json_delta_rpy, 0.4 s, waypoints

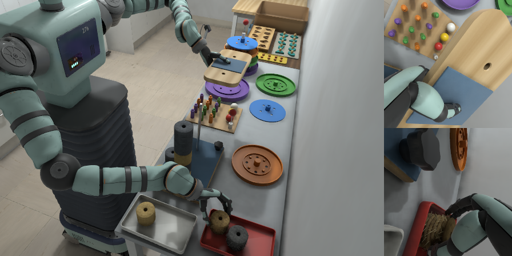R 640 -217 43, 50 -41 -77, 63 78 0, 59, tips 12 3 105, 18 75 106, 3 75 105. L 525 259 295, 99 -16 0, 0 0 100, 15, tips 12 -26 104, 18 -53 106, 3 -54 105. Base. Camera 672 -655 787, -21 71 -67, 95 32 4

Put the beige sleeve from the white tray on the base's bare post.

{"right": {"position": {"x": -64.8, "y": 15.8, "z": 34.1}, "rotation": {"roll": -0.1, "pitch": 0.0, "yaw": 3.4}, "grip": 0.90, "thumb": {"thumb_x": 1.2, "thumb_y": -6.9, "thumb_z": 0.1}, "index": {"index_x": 0.0, "index_y": 7.0, "index_z": -0.1}, "middle": {"middle_x": 1.0, "middle_y": 7.2, "middle_z": 0.1}}, "left": {"position": {"x": -0.9, "y": 0.4, "z": 0.8}, "rotation": {"roll": 0.0, "pitch": -0.1, "yaw": 0.0}, "grip": 0.00, "thumb": {"thumb_x": 0.5, "thumb_y": -13.9, "thumb_z": -4.0}, "index": {"index_x": -0.9, "index_y": 10.9, "index_z": -3.5}, "middle": {"middle_x": 0.2, "middle_y": 6.2, "middle_z": -2.2}}}
